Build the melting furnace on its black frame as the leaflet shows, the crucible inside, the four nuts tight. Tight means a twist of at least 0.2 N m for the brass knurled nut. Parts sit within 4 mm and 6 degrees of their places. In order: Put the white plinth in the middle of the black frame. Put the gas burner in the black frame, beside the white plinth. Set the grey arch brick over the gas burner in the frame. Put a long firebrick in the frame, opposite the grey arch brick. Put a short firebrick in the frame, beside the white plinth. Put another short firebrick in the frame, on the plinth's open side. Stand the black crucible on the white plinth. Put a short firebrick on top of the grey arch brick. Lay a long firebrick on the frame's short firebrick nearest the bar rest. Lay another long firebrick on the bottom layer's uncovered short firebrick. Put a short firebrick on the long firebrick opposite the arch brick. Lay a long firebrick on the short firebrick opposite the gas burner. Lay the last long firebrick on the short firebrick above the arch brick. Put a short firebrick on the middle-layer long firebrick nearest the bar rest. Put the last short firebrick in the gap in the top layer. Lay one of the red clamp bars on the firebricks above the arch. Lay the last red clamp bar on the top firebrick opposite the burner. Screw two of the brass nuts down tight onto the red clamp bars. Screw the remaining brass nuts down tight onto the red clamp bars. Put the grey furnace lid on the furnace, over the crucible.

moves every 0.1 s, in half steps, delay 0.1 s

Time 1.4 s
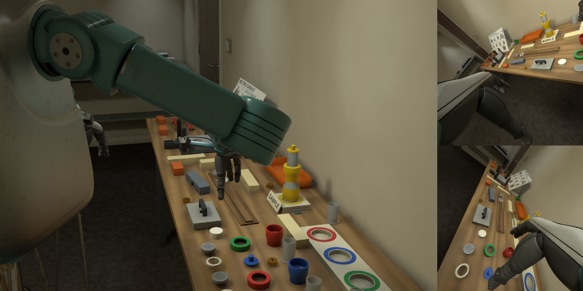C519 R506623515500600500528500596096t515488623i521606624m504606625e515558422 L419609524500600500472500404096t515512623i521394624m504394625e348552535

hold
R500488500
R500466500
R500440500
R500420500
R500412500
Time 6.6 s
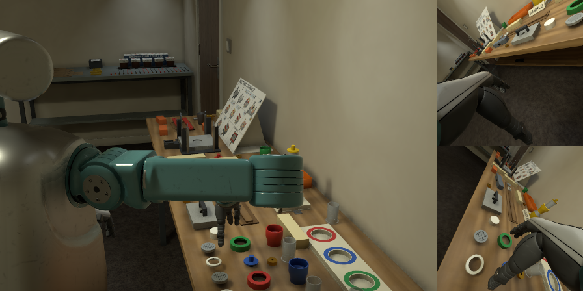C519 R505653517500600500531500595096t515490624i521603625m504603625e525587428 L419670524500600500472500404096t515512623i521394624m504394625e346650517

R492446553500524500500t500513500i500488500m500488500e488654555
R485454568500530500500t500512500i500489500m500488500
R481472576499534498500t500508500i500495500m500493500e470606626
R480500581499536498500t500508500i500495500e464572625
R481530580499536498500t500501500i500499500m500499500
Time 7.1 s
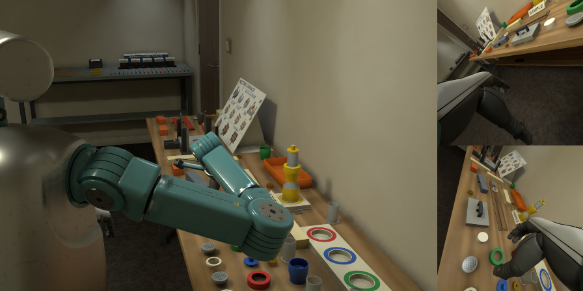C519 R502643533500600500554500584064t515508624i521586626m504587625e519619453 L419670524500600500472500404096t515512623i521394624m504394625e346650517

R483552569500532500500t500502500
R488562555502526499500t501514499i500491499m500494499
R493558537502518499500t500502500i500497500m500496500
R494546526502512499500t500508500i500494500m500496500
R498528514t499494500i500502500m500500501
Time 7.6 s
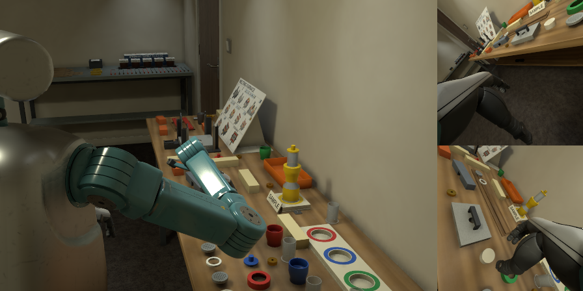C519 R498656548500600500572500569050t516516624i521580625m504582625e510629467 L419670524500600500472500404096t515512623i521394624m504394625e346650517

Ri500502500
hold
hold
R500502500
hold
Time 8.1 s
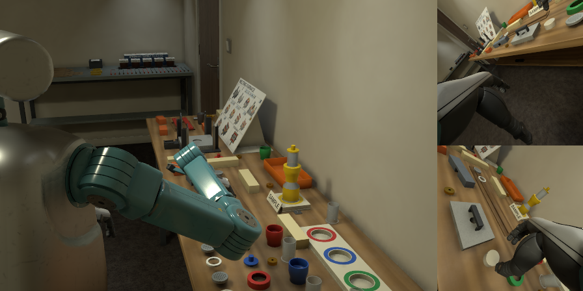C519 R498658550500600500573500568056t515511624i521582625m504583626e509629467 L419670524500600500472500404096t515512623i521394624m504394625e346650517

hold
hold
R500518500
R500536500
R500552500
R498558501
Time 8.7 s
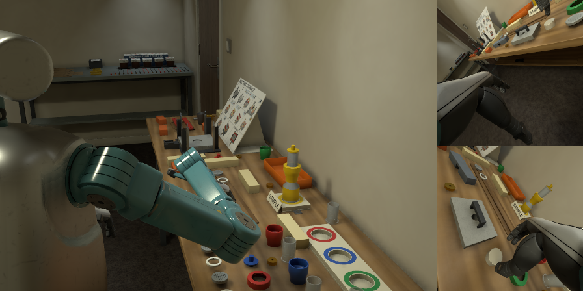C519 R498665550500600500573500568056t515511624i521582625m504583626e508632466 L419670524500600500472500404096t515512623i521394624m504394625e346650517

R498558501
R500546500
R502526499
hold
hold
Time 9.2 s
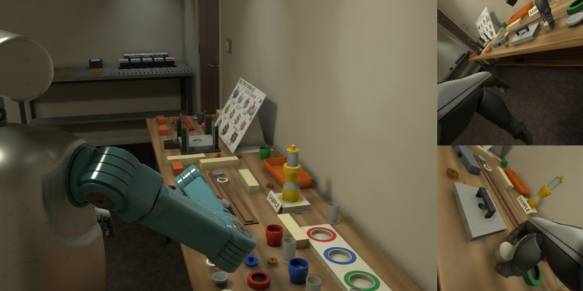C519 R498674550500600500573500568056t515511624i521582625m504583626e506635464 L419670524500600500472500404096t515512623i521394624m504394625e346650517

hold
R500500500t500506500i500495500m500494499
hold
Ri500495500
Rt500504500i500495500m500495500
Rt500504500i500495500
Ri500495500m500496500
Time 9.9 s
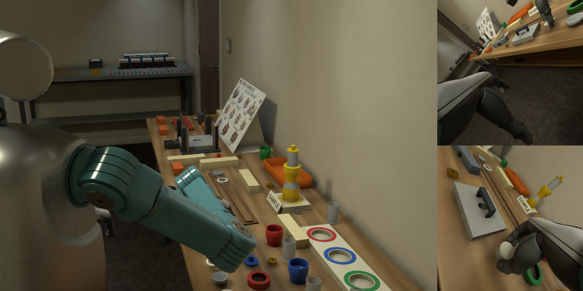C519 R498674550500600500573500568042t515518624i521575625m504575625e506635464 L419670524500600500472500404096t515512623i521394624m504394625e346650517

Rt500504500i500495500m500496500
Rt500504500i500495500m500496500
Rt500499500i500499500m500496500
Rm500496500
Rt500501500i500498500m500501500
Rt501508499i500495499m500500499
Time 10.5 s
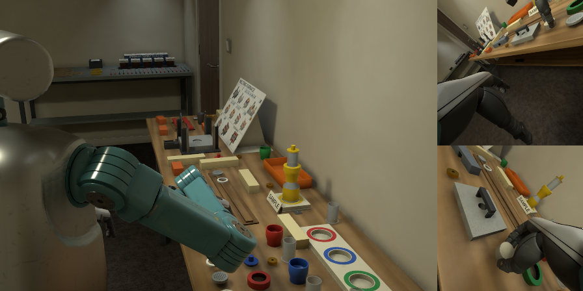C519 R498674550500600500573500568037t515518624i521571626m504569625e506635464 L419670524500600500472500404096t515512623i521394624m504394625e346650517

Rt501513498i500492498m500499499
Rt501515497i500491498m500496499
R500498500t501509499i500493499m500498500 L500498503
R500492500m500498500 L499496506
R500484500 L497490512
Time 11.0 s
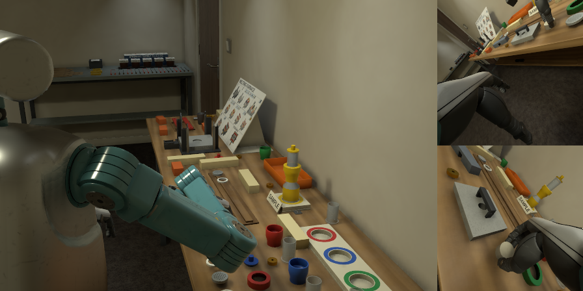C519 R498674550500600500573500568034t515521624i522570626m504570625e506635464 L419670525500600500472500404096t515512623i521394624m504394625e346650517

R500474500e509488509 L494480522500502500500
R500456500e511482512 L489466540500504500500
R500436503e510478517 L486452559500504500500
R498424501e510476520 L483440572500506500500
R500424500 L479434580500506500500e481454556
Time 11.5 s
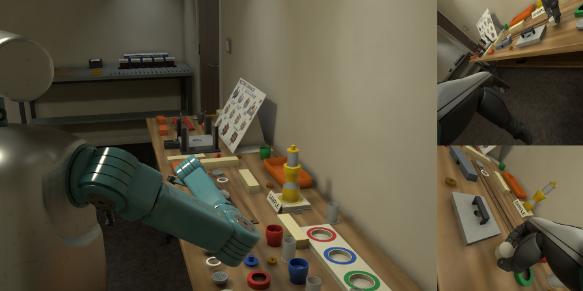C519 R498663550500600501573500568034t515521625i522570626m504570625e509630467 L417662535501600500470500405096t515512623i521394624m504394625e344645525

R500434500t501510498i499493498 L478432582500506500500e476444562
R501448502t501511498i499492498m500497499 L478432582500506500500e478444555
R500468500t501513498i499491498 L480432581500506500500
Rt501513497m500496499 L480432581500506500500
L478432582500506500500
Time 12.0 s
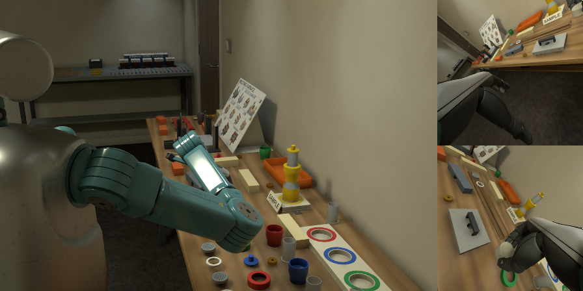C519 R498649550500600500573500568034t515521624i521570626m504570625e510626470 L411644556500600499464499407096t515512623i521394624m504394625e339632538

L478432582502506499500
L477432581503506500500
L474432580503506500500
L462436577500508500500
L447444570500510500500
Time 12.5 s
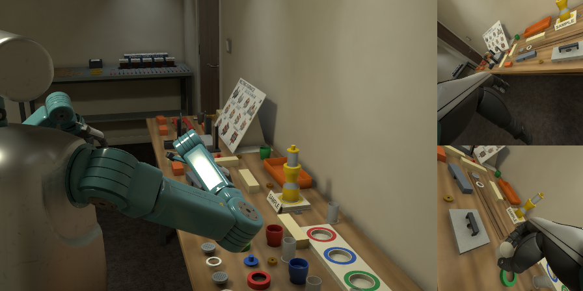C519 R498649550500600500573500568034t515522624i521570626m504570625e510626470 L404626578500600500458500409096t515512623i521394624m504394625e335619546

L427460553500512500500
R500498500 L408480530502512499500
L396498506502514499500
L394514490500514500500
L401520483498512501500
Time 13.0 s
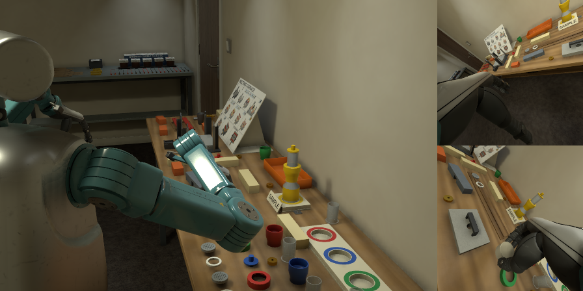C519 R498649550500600500573500568034t515522624i521570626m504570625e510626470 L382619586501600500448501415096t515512623i521394624m504394625e315618543

R500500500 L412522480498510501500
L425518482500508500500
L443514487500508500500e441500466
L464510491
hold
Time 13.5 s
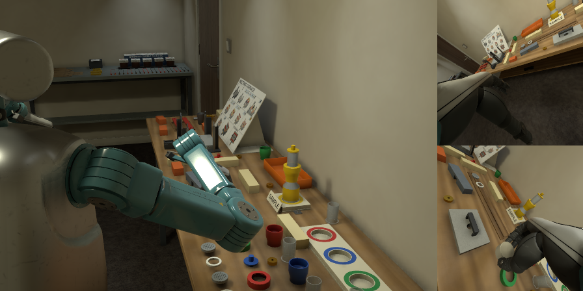C519 R498649550500600500573500568034t515522624i521570626m504570625e510626470 L362624582501600500441501419096t515512623i521394624m504394625e298620533

hold
L500500500
hold
hold
B501502499
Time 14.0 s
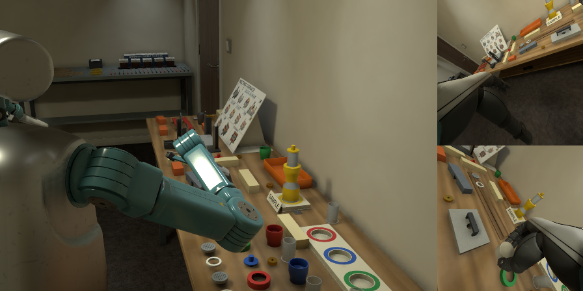C519 R498649550500600500573500568034t515522624i521570626m504570625e510626470 L361624582500600500441500419096t515512623i521394624m504394625e297620533

B503504497
B506507496
B508511494
B510514492
B513516490
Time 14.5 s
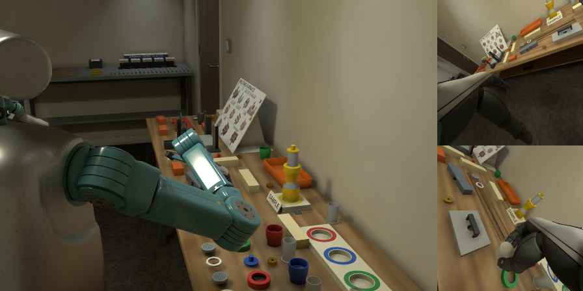C519 R497649552500600500574500567034t515522624i521570626m504570625e507626473 L361624586500600500440500420096t515512623i521394624m504394625e296620540

B515519489
L501500502 B517522487
B519525485
B522528484
B524530483
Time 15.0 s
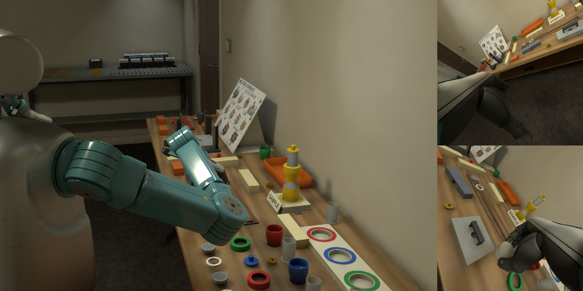C519 R493649559500600500577500564034t515522624i521570626m504570625e499626480 L359624599500600500436500423096t515512623i521394624m504394625e292620558

B526533481
B527535479
B529537477
B531540476
B533542475
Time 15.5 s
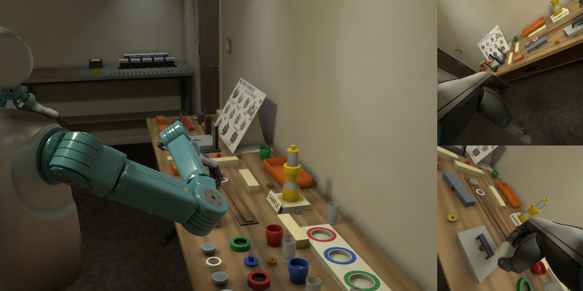C519 R488649570500600500582500557034t515522624i521570626m504570625e487626491 L358624621500600500430500429096t515512623i521394624m504394625e287620586

B535544474
B536546473
B538547472
B539549471
B540551470
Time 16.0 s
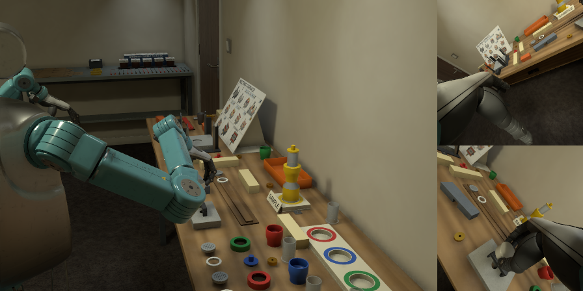C519 R483649586500600500588500548034t515522624i521570626m504570625e474626508 L359624651500600500423500436096t515512623i521394624m504394625e285620624

B542552469
B543553468
B544554468
B544555467
B545556467
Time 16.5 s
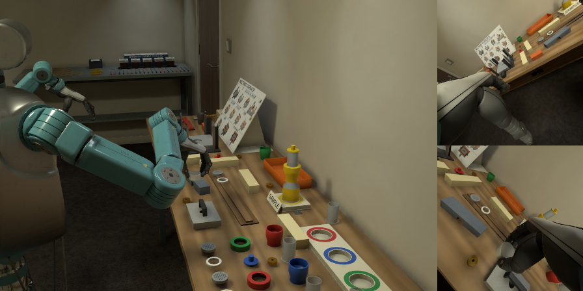C519 R479649605500600500593500537034t515522624i521570626m504570625e460626529 L364624684500600500416500446096t515512623i521394624m504394625e287620667

B546557466
B546558466
B546558465
B547558465
B547558465
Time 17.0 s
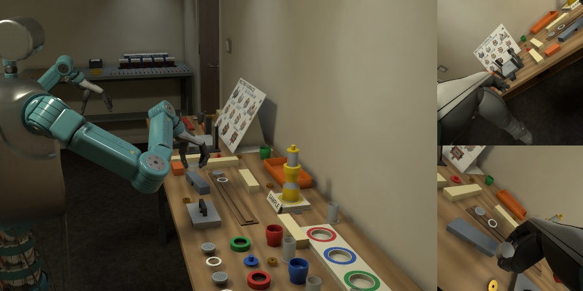C519 R477649626500600500597500525034t515522624i521570626m504570625e449626553 L373624720500600500409500458096t515512623i521394624m504394625e295620713

B546558466
B546557466
B546557466
B546557466
B545556466
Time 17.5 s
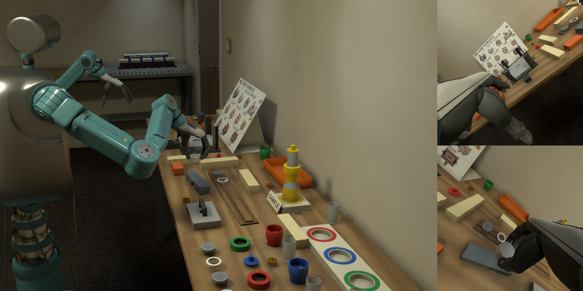C519 R479649647500600500599500511034t515522624i521570626m504570625e440626579 L388624754500600500404500471096t515512623i521394624m504394625e310620758

B544555467
B544554468
B543553468
R501500502498500501500 B542552469
R500500500 B540551470
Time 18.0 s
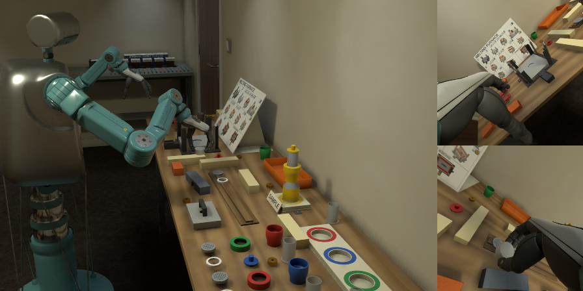C519 R483649667500600500600500499034t515522624i521570626m504570625e436626604 L406624784500600500401500483096t515512623i521394624m504394625e329620798

B539549471
B537547472
B536546473
B535544474
B533542475
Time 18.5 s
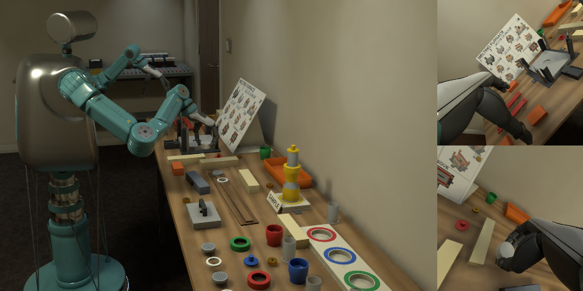C519 R488649683500600500599500488034t515522624i521570626m504570625e435626626 L425624809500600500400500494096t515512623i521394624m504394625e349620830

B531539476
B529537478
B527535480
Rt500512498m501496498 B525533481
B524530482
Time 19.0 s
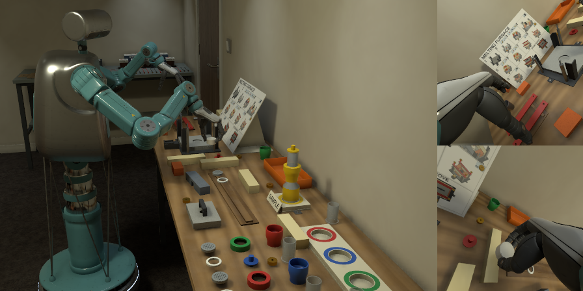C519 R493649696500600500598500479034t515522624i521570626m504570625e435626642 L441624826500600500400500502096t515512623i521394624m504394625e367620853

B522527484
B519524486
B517522487
B515519488
B512516490
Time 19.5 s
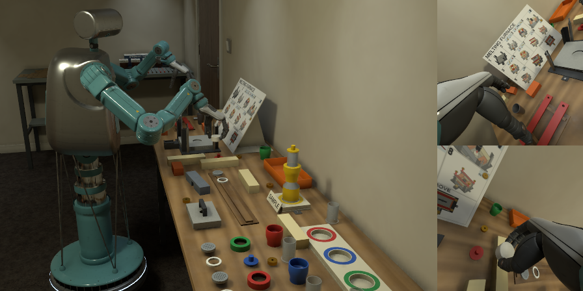C519 R497649704500600500596500474034t514521624i521570626m505569624e436626653 L453624837500600500400500508096t515512623i521394624m504394625e380620867

B510513493
B508511494
B505508496
B503504498
hold
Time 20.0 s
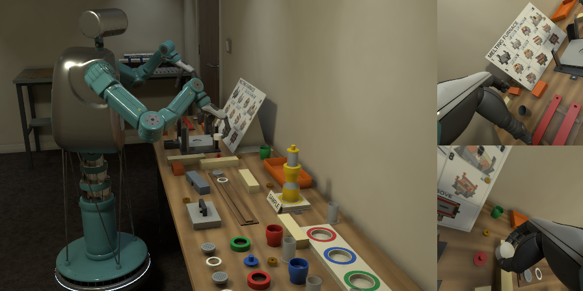C519 R499649708500600500596500471034t514521624i521570626m505569624e437626658 L458624842500600499401500511096t515512623i521394624m504394625e385620873

hold
Rt502513498
hold
hold
hold
